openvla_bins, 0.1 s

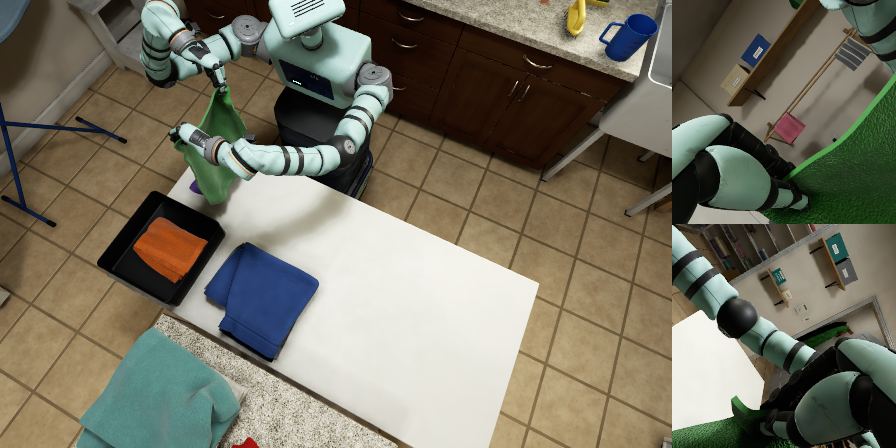R -292 -342 967, 18 71 68, 82 28 -51, 0, tips 13 33 105, 18 42 105, 3 39 104. L -371 -200 907, -67 2 74, 63 56 54, 0, tips 13 -34 106, 18 -45 106, 4 -43 106. Base. Camera 2014, 1 -37 -93

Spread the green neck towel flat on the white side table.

128 128 128 128 128 128 0 128 128 128 128 128 128 128 128 128 128 128 128 128 128 128 1 128 128 128 128 128 128 128 128 128 128 128 128
